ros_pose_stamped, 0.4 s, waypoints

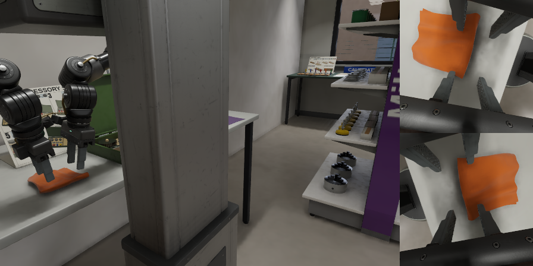R 365 -38 72, 15 16 -98, 99 2 15, 43. L 361 54 72, 15 -16 -98, -99 -2 -15, 43. Base. Camera -398 311 391, 58 -75 -30, -80 -61 -2
right_pose: {position: {x: 0.3649, y: -0.0382, z: 0.0716}, orientation: {x: -0.692, y: -0.714, z: -0.109, w: 0.004}}
right_gripper: {position: 0.0426}
left_pose: {position: {x: 0.3614, y: 0.0538, z: 0.0722}, orientation: {x: 0.704, y: -0.701, z: 0.109, w: 0.002}}
left_gripper: {position: 0.0430}
base: {forward: 0.0000, left: 0.0000, turn_left: 0.000}

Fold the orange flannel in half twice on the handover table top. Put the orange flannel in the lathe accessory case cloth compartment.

right_pose: {position: {x: 0.3653, y: -0.0379, z: 0.0746}, orientation: {x: -0.692, y: -0.714, z: -0.104, w: 0.007}}
left_pose: {position: {x: 0.3614, y: 0.0530, z: 0.0742}, orientation: {x: 0.705, y: -0.701, z: 0.104, w: 0.003}}
